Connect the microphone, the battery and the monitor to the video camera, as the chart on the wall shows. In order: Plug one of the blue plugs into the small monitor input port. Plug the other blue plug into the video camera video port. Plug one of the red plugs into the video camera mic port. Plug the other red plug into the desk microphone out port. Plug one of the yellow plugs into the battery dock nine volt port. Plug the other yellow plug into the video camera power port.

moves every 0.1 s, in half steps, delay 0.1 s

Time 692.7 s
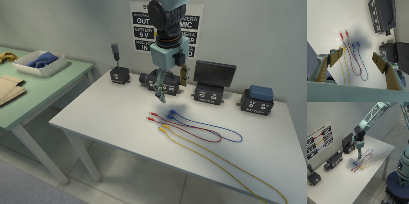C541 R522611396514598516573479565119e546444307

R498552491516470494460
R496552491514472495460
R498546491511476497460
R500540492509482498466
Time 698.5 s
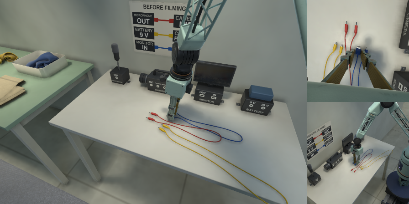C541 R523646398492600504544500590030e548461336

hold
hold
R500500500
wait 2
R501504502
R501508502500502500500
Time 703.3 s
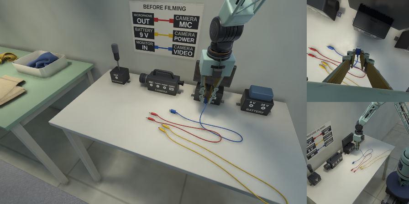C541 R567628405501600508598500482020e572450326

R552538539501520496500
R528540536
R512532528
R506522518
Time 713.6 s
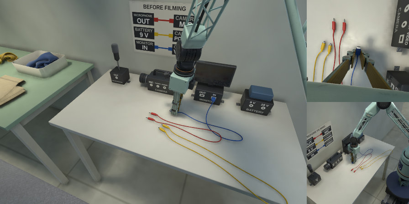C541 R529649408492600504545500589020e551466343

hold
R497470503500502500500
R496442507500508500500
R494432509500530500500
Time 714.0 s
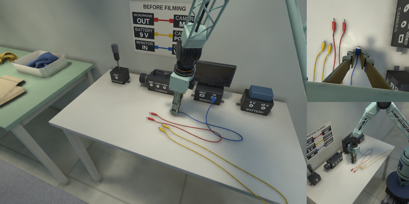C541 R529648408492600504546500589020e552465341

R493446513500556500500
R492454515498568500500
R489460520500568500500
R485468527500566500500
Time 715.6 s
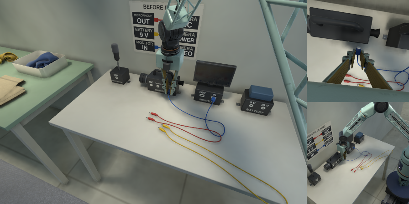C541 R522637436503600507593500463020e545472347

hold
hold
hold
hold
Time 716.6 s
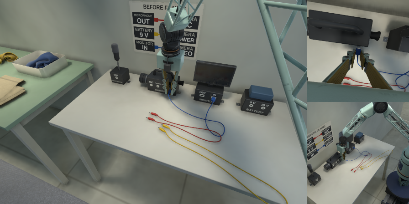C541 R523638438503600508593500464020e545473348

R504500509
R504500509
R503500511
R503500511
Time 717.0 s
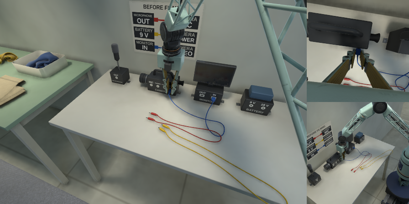C541 R523638439503600508593500464020e546474350

R505500514
R504500515
R504500517
R503500511
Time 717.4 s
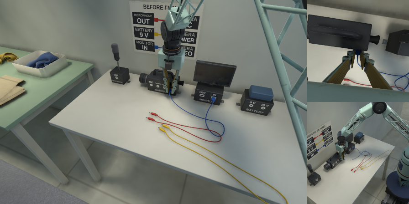C541 R524638441502600507593500464020e546475351

hold
R502502509504500499500
hold
hold
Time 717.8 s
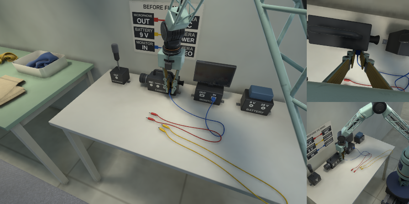C541 R524638441503600508593500463020e546475351

R501500504
R500500500
hold
R500500500
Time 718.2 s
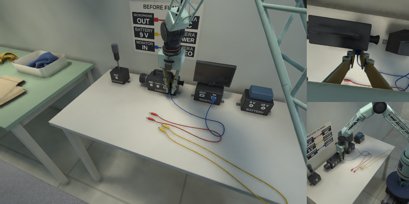C541 R524639441503600509593501463020e546474350

hold
hold
R500500500500500500510
R500500500500500500507
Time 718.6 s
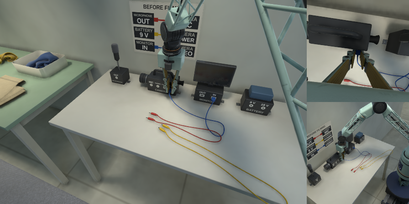C541 R524639441503600509593501463020e546474350

hold
hold
hold
hold
R498484493
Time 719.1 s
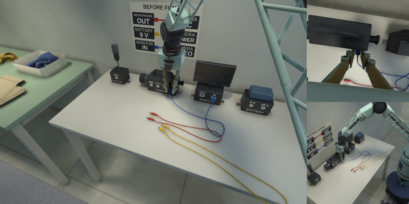C541 R524639441503600509593501463027e546474350

R494456482
R486438466500486500500
R477444451500462500500
R472464444498444500500
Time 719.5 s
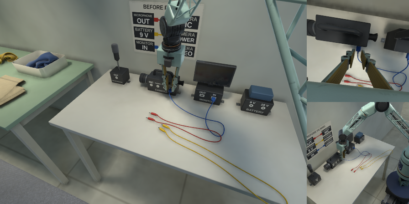C541 R522631437502600509594501467027e546469344

R471480441498434500500
R469494443498430500500
R469502443498428500500
R471506443496428499500
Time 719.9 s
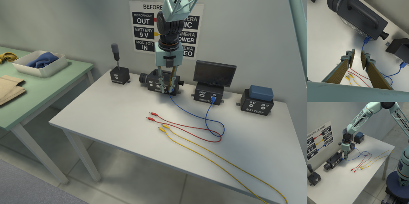C541 R516626425499599510599500513027e545461334

R471510443496428499500
R470514445498428501500
R470520447498430501500
R471530452498432501500
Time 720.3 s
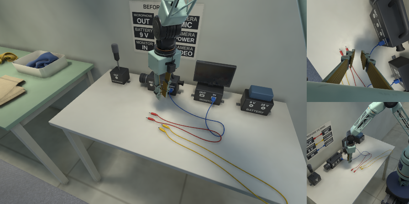C541 R509628413495600508578499562027e543458330

R470540456498436501500
R477550468498452501500
R483554486498478501500
R490548498498494501500
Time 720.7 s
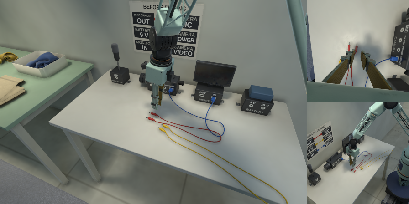C541 R503636404492600505543499590027e539460331

R496536501
R498518500
hold
R500502500
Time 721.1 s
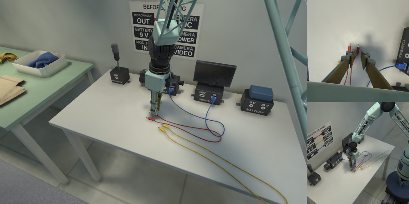C541 R501643403492600503540500592027e536464336

hold
hold
R498512500
R498524501
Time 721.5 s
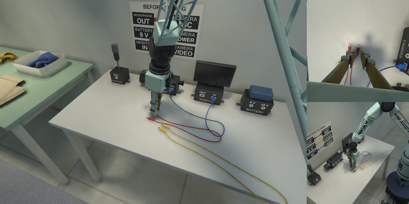C541 R501644403492600504540500591027e536465336

R498528501
R498518500
R500510500
R500508500
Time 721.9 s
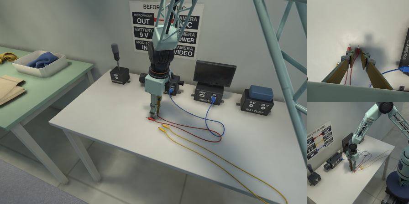C541 R501649404492600503540500591027e535467339

hold
hold
hold
R500502500500500498473
hold
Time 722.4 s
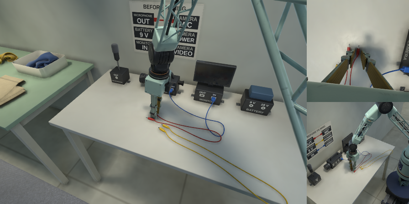C541 R501649404492600503540500591027e535468339

R500502500500500500500
hold
hold
hold
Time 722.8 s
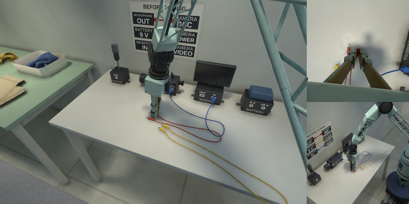C541 R501650404492600504540500591011e534468339

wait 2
R497468505500502500500
R495438511500508500500
R494424517500530500500
R489436526500554500500
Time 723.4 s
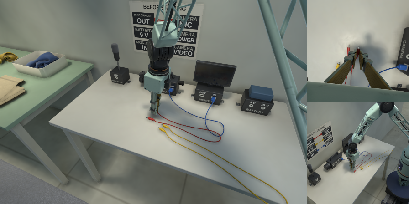C541 R501643405492600504543500590011e536465336

R485448537498566500500
R480458547498570500500
R476474556500570500500
R475482560502570499500
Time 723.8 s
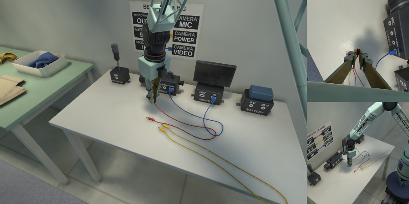C541 R498631412494600506578501562011e536462332

R475490562502572499500
R475496562502572500500
R476502564504572501500
R478506565504570501500
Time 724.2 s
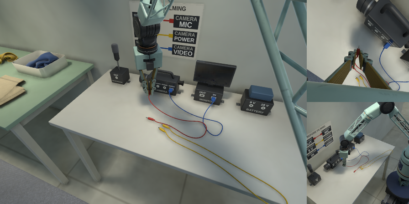C541 R493628425499600507599500514011e532468337

R483516568504562501500
R489526571502550500500
R499536562504530501500
R507540547
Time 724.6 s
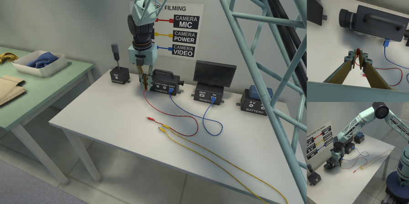C541 R489631439503600506595499468011e527478347

R509534531
R508524518
R506512510
hold
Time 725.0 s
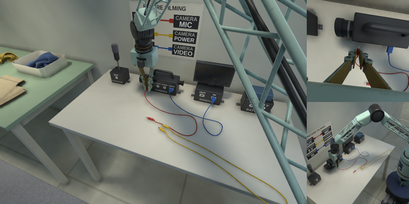C541 R491638447503600508593500463011e527485353

hold
hold
hold
hold
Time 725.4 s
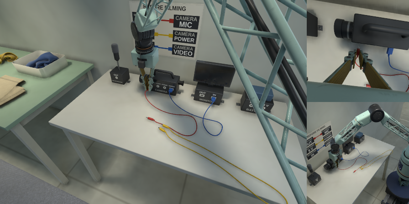C541 R491639448503600509593500464011e527485353

hold
R501500502
R502500507498500500500
R504500509
R504500509
R502500509
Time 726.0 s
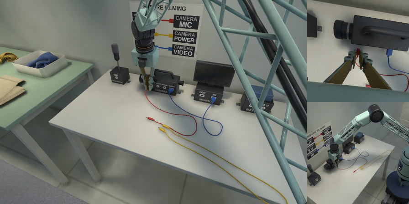C541 R492639449503600507593500464011e528486354

R502502509
R504502509
R503500511
R503500513
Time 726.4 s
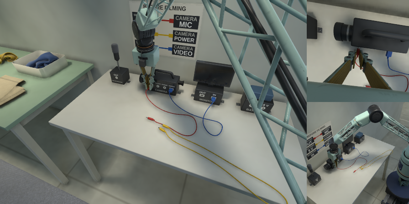C541 R492639450503600507593500464011e528487355

R505500514
R505500514
R504502515
R504502515
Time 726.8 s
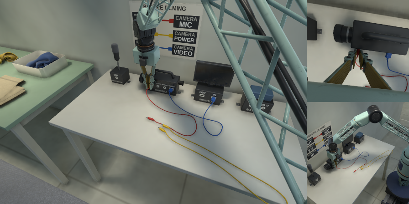C541 R493639452503600507593500464011e528488356

R505502514
hold
hold
R501500504
R498500500
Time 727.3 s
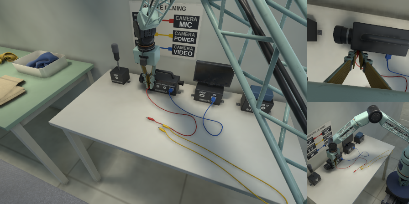C541 R493639453503600507593500464011e529488357

hold
R500500500
hold
hold
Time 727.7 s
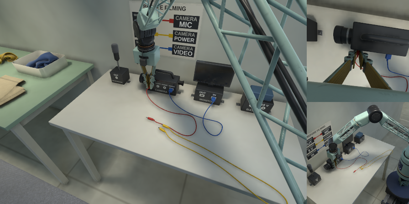C541 R493639453503600508593500464011e529488356

R500500500500502500516
hold
R500500500500500500500
hold
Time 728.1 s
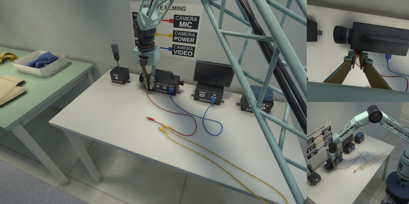C541 R493639453503600507593500463019e528488356

hold
hold
R498484493
R495456480
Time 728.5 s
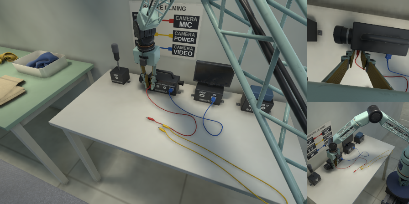C541 R493639453503600507593500463027e528488356

R494436457502488500500
R498438432502466499500
R505456413500446498500
R512476408500434498500
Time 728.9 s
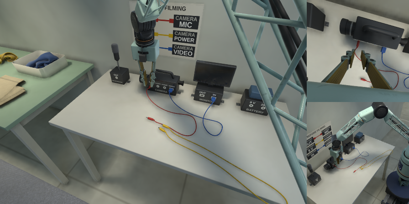C541 R492627442502599510598500479027e530477347

R518494410500428500500
R518502408498426500500
R518506408498428500500
R516508409498430500500
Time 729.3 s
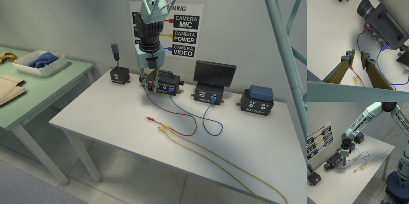C541 R495625422496599512595499532027e534463333

R517510412498432501500
R516514417496434501500
R513522421496438501500
R507538430496444501500
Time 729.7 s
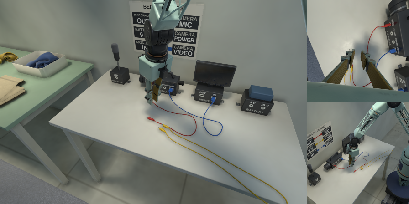C541 R498628403490599511567499574027e539456325

R504554443498454501500
R499562471496474499500
R494556490
R493542502
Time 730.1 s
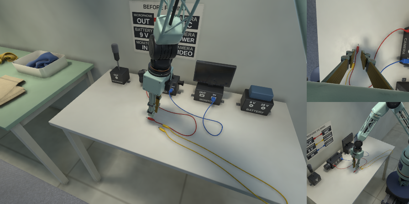C541 R498639394488599507545499589027e538457326

R496524501
R498508501
hold
hold
